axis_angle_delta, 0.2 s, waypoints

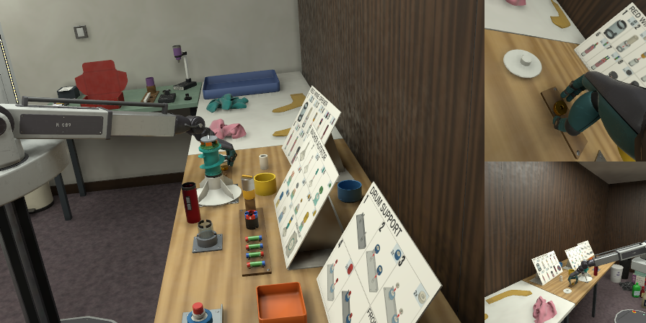R 467 675 792, 0 1 -100, 64 77 0, 42, tips 15 19 122, 23 76 123, 6 77 123, -8 31 79, -18 32 71. Base. Camera 1253 -1065 1555, -35 86 -37, 94 33 -10

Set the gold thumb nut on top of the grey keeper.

position: 0.0 0.0 -0.7; rotation: 0.80 0.15 -0.58 0.1; thumb: 0.0 0.0 0.0; index: 0.0 0.0 0.0; middle: 0.0 0.0 0.0; ring: 0.0 0.0 -0.1; little: 0.0 0.0 0.0
